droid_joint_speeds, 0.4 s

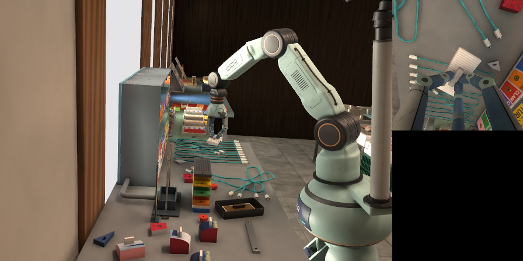R joints 46 30 90 9 53 -37, 363 -386 140, 1 0 -100, 97 -25 1, 8, tips 0 -17 146, 7 7 144, -7 7 144. Torso joints 245. Base. Camera 468 1254 577, -1 -97 -25, -100 0 7

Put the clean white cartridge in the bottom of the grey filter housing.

[-0.34, -0.39, 0.29, -0.05, 0.07, 0.28, 1.00, 0.000, 0.000, 0.000, 0.002, 0.000, 0.003, 0.000, 0.000, 0.000, 0.000, 0.000, 0.000, 0.000]
